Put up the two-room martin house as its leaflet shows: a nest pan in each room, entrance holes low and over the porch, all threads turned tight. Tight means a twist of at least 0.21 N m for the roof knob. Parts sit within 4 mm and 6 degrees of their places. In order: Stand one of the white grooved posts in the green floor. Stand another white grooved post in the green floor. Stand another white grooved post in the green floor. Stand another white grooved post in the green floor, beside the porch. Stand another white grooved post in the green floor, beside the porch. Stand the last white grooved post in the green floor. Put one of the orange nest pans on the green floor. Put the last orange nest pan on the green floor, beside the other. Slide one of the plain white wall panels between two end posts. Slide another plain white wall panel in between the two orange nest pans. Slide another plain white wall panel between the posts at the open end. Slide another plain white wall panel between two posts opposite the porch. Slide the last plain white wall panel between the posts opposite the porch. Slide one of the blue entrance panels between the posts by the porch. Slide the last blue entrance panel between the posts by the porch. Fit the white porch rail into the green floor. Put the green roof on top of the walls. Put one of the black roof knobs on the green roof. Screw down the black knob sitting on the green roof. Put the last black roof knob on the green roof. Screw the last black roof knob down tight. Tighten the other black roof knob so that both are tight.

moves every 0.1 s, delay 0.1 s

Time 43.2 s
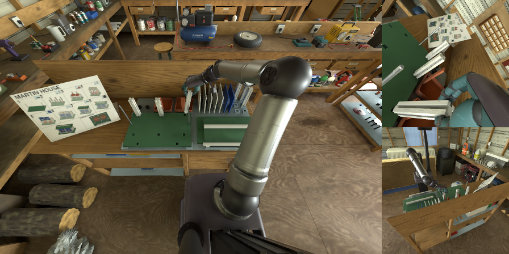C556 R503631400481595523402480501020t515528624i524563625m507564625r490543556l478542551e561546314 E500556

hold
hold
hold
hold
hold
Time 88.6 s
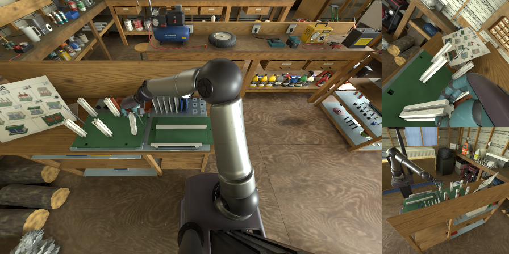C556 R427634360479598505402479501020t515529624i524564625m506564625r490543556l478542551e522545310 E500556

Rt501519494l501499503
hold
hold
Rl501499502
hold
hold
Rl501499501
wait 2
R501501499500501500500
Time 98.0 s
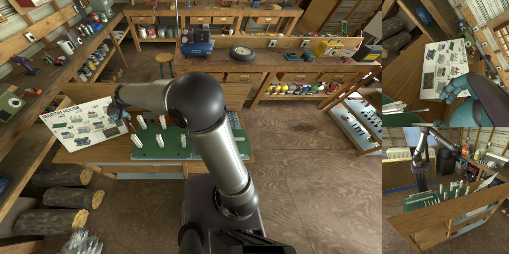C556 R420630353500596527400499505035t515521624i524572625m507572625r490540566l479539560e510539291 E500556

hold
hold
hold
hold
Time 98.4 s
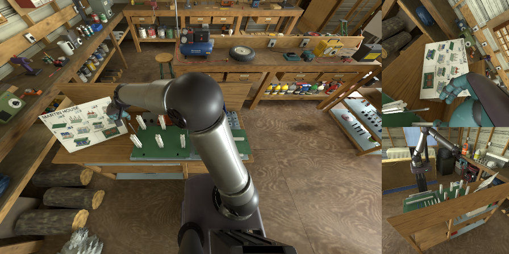C556 R419630353500596527400499504035t515521624i524572625m507572625r490540566l479539560e508540291 E500556

hold
R508502504499504499500t500505500i500496500m500495500
R515506510498509498500
R525511518497515496500t500505500i500496500m500494500
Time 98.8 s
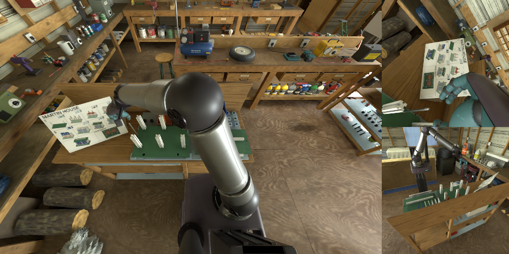C556 R419630353500596527400499505035t515522624i524572625m507572625r490540566l479539560e508540291 E500556

R531513522497519495500t500505500i500496500m500495500
R535515525497521493500t500504500i500496500m500496500
R536515527497522493500t500501500i499500500m500499500
R537516527498522493500t500507498i499497499m500496498r500500499l500500499
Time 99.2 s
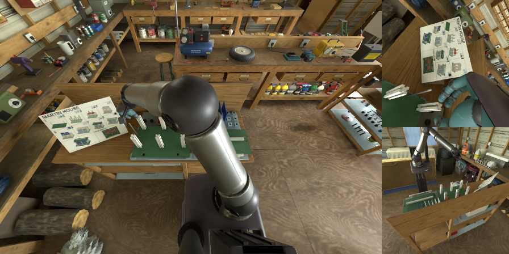C556 R428634359509597523403504522022t515529624i524566625m507564626r490540566l479539560e506540289 E500556

R537516528498522493500t500503499i500499500m500498499r500500501l500501500
R538516527499522492500t500508498i500496499m499496499r500500499l500500499
R538516528500522492500t501511496i499494498m499494498r500500497l501500497
R538516528502522492500t501511496i499494498l501500497
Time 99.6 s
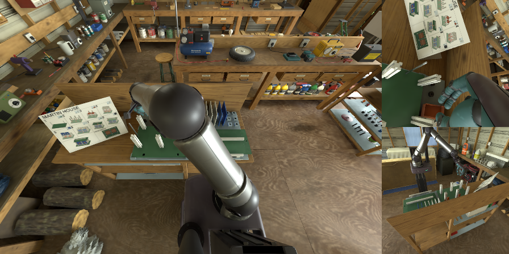C556 R441640369523596515413513547014t515533623i524564625m507561624r490540566l479539559e500543288 E500556

R539517528503523493500t499492503i501502502m501504502r500500502l500500502
R539517528504523494500t499488504r500500502l500500502e472522498
R539517527505522494500r500500502
R538517527505522495500i500501500m500502500r500500501l500500501
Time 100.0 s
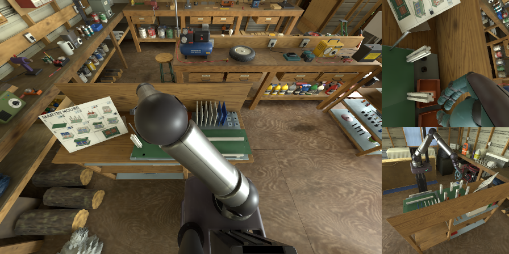C556 R456647380535593508433520571012t515534624i524562625m506561625r490540565l479539559e492549288 E500556

R538517527506522495500
R538519527507522496500
R537522526508522497500
R535526524508522498500
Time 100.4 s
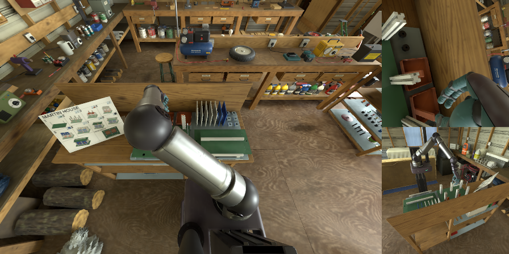C556 R470653389542591503455518588017t515531624i524563625m506563625r490540566l479539560e483558289 E500556

R533529522508522499500
R531531521508522500500
R529533519509521500500
R527532517508520501500
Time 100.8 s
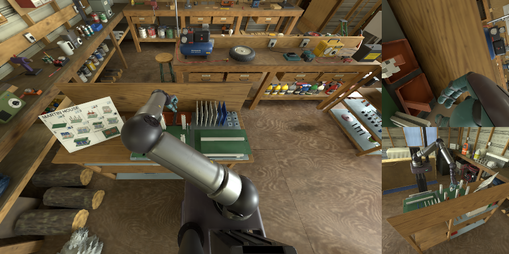C556 R481663398544590499481510598017t515531624i524563625m506563625r490540566l479539560e475572293 E500556

R523530515507518501500
R519526511505514501500
R513522507504510501500
R508514503
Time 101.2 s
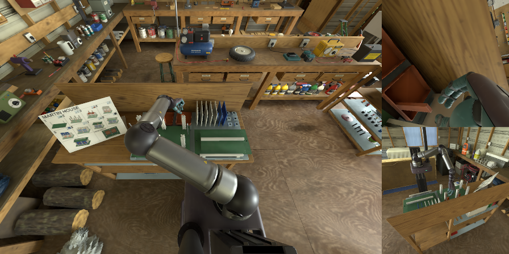C556 R489674403543590497503502600017t515531624i524563625m506563625r490540566l479539560e470586297 E500556

hold
hold
hold
R501506499
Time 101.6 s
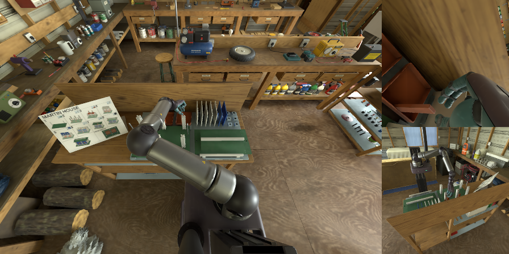C556 R491677404542591497507500600017t515531624i524563625m506563625r490540566l479539560e469590298 E500556

R501513499
R501518499500501500500
R501519499
R501519499
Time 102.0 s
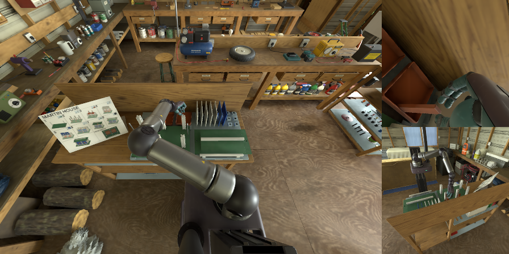C556 R491681404542591497508500600017t515531624i524563625m506563625r490540566l479539560e469593299 E500556

R501517499
R501511499
hold
hold
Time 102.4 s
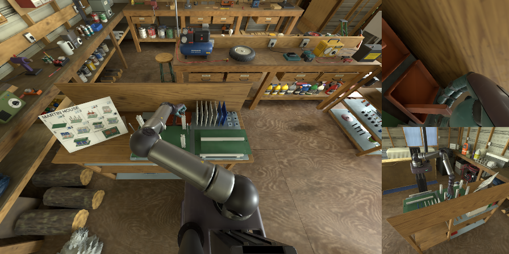C556 R491687404542591497508500600017t515531624i524563625m506563625r490540566l479539560e468597300 E500556

hold
Rt500505500i500495500m500495500
hold
Rt500505500i500494500m500495500
Rt500504500i500494500m500495500
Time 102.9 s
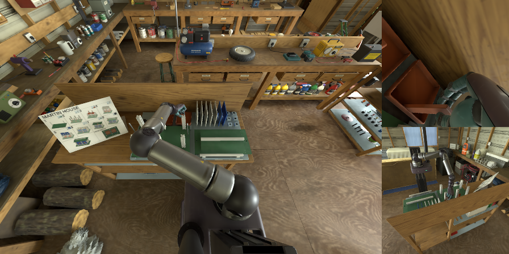C556 R491688404542591497508500600010t515534624i524559626m506559625r490540566l479539560e468597300 E500556

Rt500504500i500494500m500495500
Rt500505499i499496499m500498499
Rt502519493i497491496m499493496r500501498l500500498
Rt504531485i496486493m499488492r500500497l501500497
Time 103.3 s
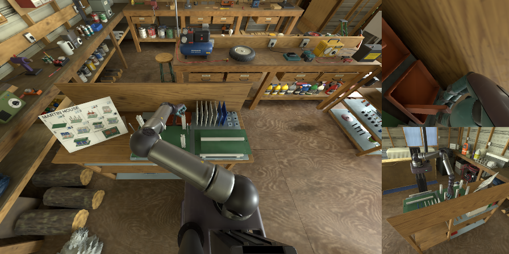C556 R491687404542591497508500600004t515536625i524555626m507556625r490540566l479539560e468597300 E500556

Rt505533482i496484492m499485491r500500497
Rt505533483i497482492m498484492r500500497l501501497
Rm496484492r500500497
Rr500500497l500500498
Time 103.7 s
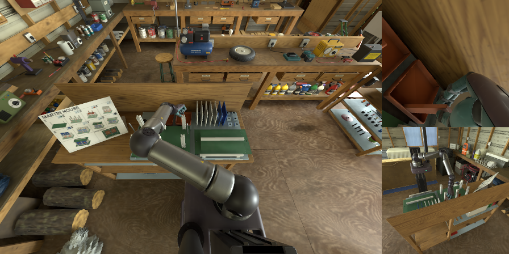C556 R491688404542591497508500600002t516538624i524555625m510555624r490540562l479539556e468597300 E500556

Ri492486493r500500497l500500498
hold
Ri493487494r500501498l502498503
hold
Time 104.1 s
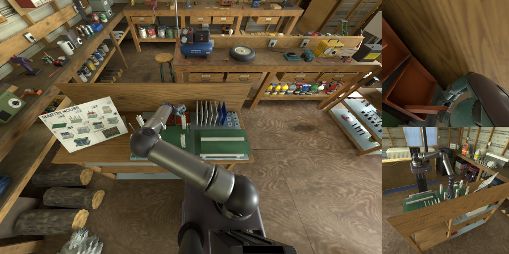C556 R491688404542591497508500600002t514537624i524553625m509555625r490540559l479540554e468597300 E500556

hold
Ri499484493l502498503
Ri499484493
Ri497485493l502498503
